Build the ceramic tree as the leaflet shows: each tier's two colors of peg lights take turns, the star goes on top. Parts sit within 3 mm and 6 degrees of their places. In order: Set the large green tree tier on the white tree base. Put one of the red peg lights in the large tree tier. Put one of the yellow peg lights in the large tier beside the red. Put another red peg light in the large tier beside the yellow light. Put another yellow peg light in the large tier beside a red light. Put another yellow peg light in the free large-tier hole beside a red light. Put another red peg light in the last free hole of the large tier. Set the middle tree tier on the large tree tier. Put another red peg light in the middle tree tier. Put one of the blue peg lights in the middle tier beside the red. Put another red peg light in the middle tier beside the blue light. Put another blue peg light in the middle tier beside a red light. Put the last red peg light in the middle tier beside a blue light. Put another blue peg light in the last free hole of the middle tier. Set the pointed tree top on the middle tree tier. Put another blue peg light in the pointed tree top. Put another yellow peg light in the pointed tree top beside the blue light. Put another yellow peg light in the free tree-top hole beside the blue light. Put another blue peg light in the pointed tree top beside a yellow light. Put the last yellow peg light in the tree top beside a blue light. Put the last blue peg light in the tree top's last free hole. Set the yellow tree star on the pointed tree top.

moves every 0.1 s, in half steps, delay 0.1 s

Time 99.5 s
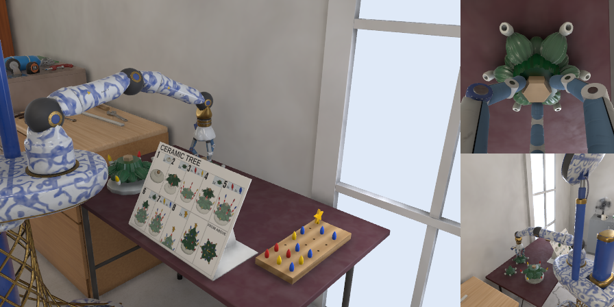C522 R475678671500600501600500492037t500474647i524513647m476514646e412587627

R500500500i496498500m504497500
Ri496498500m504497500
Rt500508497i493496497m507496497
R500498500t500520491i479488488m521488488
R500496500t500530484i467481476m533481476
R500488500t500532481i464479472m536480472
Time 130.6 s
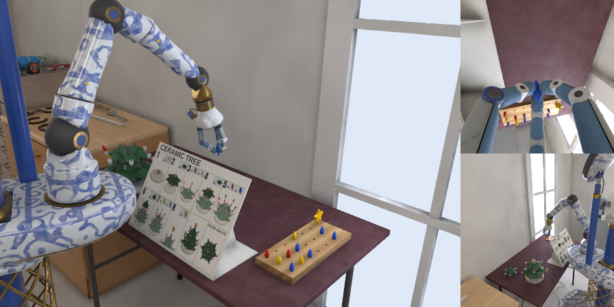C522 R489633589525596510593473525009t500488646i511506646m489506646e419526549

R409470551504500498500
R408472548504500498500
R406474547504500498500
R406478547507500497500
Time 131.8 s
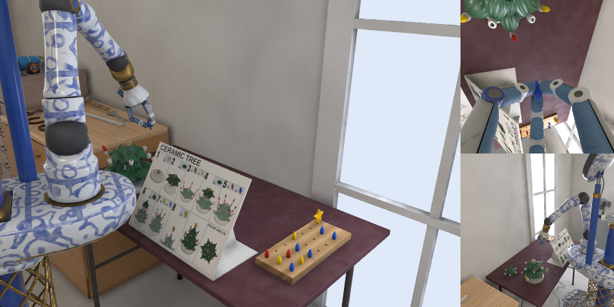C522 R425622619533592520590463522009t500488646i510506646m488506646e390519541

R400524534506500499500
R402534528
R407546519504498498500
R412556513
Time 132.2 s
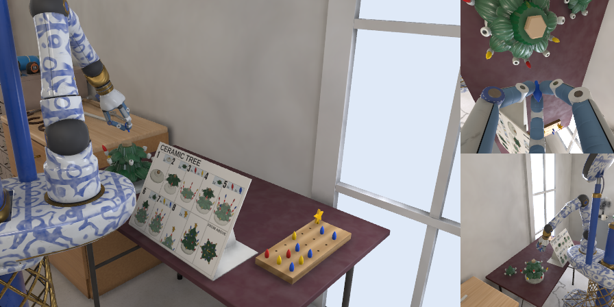C522 R403628626534591522590461520009t500488646i510506646m488506646e382522546

R422568503503500499500
R437574495503500499500
R454568490503500499500e461528528
R470556488503500499500e475522524
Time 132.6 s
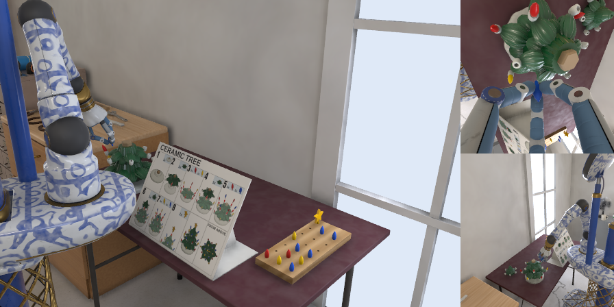C522 R387644626536590524589459520009t500488646i510506646m488506646e370528554

R483542489t500508496i491495495e485516516
R489526491e491510511
R496512495e498504503
Re502500501
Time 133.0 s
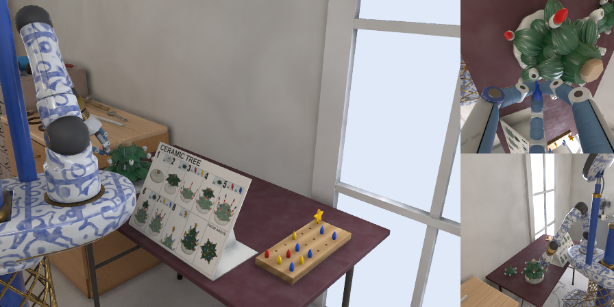C522 R384651624536590525589459519009t500488646i510506646m488506646e365532557

hold
R500498500
R500500500
R501506503499500502500
R501512506
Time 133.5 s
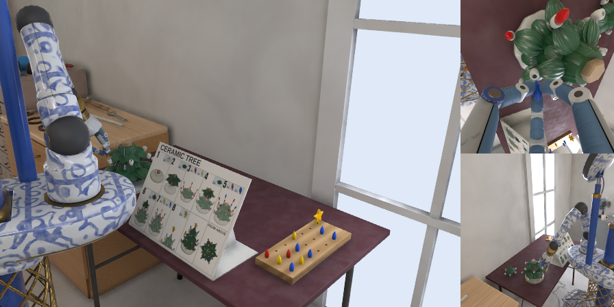C522 R384652624536590525589459519009t500488646i510506646m488506646e365532558

R501516506497500501500
R502516504
R505516503
R505516503
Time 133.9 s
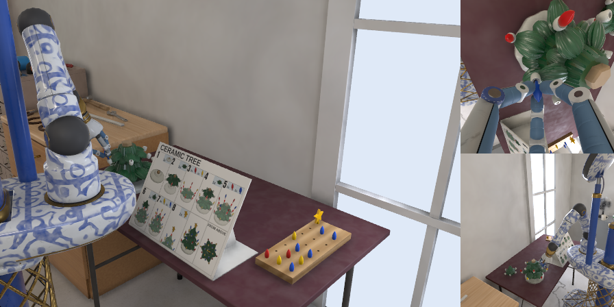C522 R384655625535591523589460520009t500488646i510506646m488506646e365534561

hold
hold
hold
Rt500506497i493496497m507496497
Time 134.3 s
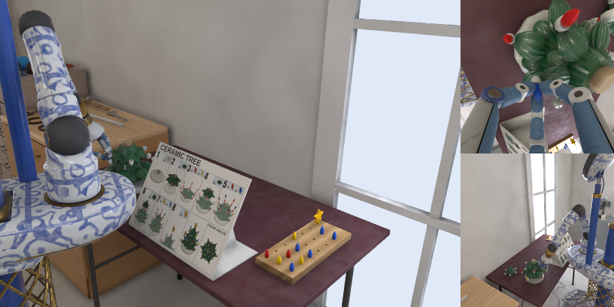C522 R385657625535591523589460520009t500488646i510506646m488506646e364535562

R500498500502500501500t500502499i498498499m503499499
Rt500499500i501500500m499500500
R498498499t500499500i501501500m499500500
R498496499t500498500i501501500m498501500
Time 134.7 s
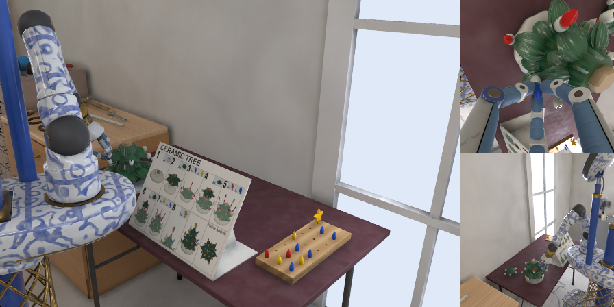C522 R385657625535591524590460520011t500487646i512507647m488507646e364535562

R499494497t500498500i502501500m498501500
R498488496t500494500i505503500m495503500
R496480495t500492500i507504500m494504500
R495470492t500493500
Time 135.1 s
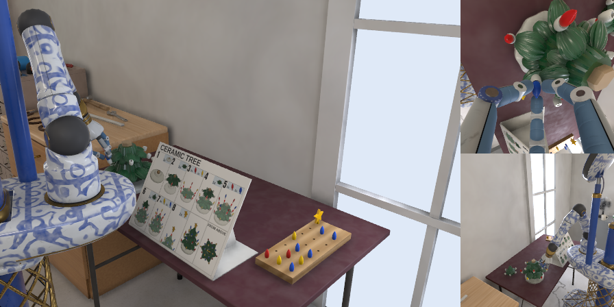C522 R384655625535591524590460520019t500483646i515509647m484509646e365533560

R495464492
R496474495t500498500i502501500
hold
hold
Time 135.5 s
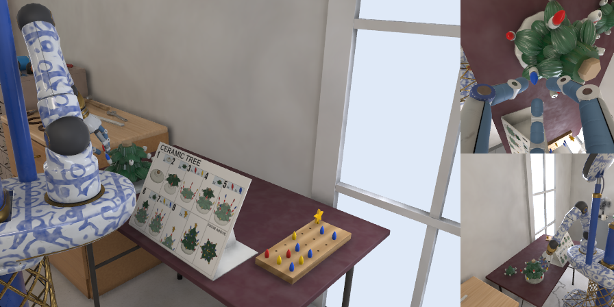C522 R383649623535591524590460520029t500477646i519511647m480511647e367530556

hold
R506484502
R514468504499500502500
R528452504
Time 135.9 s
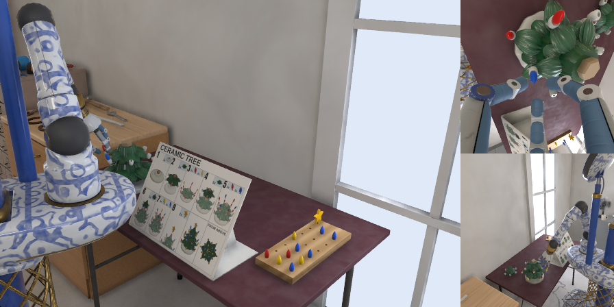C522 R384647624535591524590460520030t500477646i520512647m480511647e370529555

R543442499499500502500
R564436489496500502500
R581436480496498502500
R591444472498498503500
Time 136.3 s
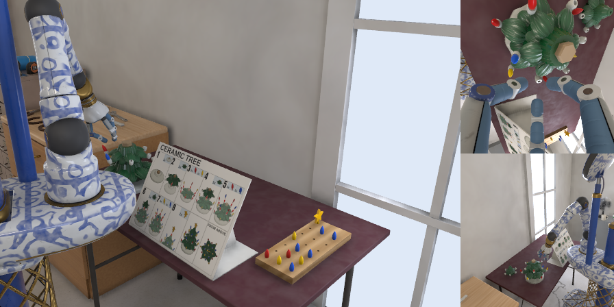C522 R393636623533592523590462520030t500477646i520512647m480511647e378524549

R592452466498500503500
R594462460496502502500
R596468457495500504500
R597474455495500504500
